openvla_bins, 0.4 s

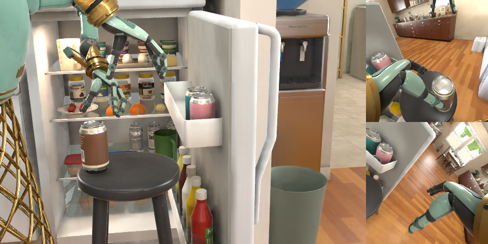R -91 -93 873, 2 96 28, 99 -5 10, 81, tips 13 -10 103, 18 89 104, 3 90 105. L -206 -30 1125, -21 93 -29, -91 -9 40, 81, tips 12 8 104, 17 -87 105, 3 -87 105. Camera 1110, -2 -96 -28

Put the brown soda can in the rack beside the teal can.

128 128 128 128 128 128 255 128 128 128 128 128 128 128 128 128 121 162 119 128 128 128 255 128 128 128 128 128 128 128 128 128
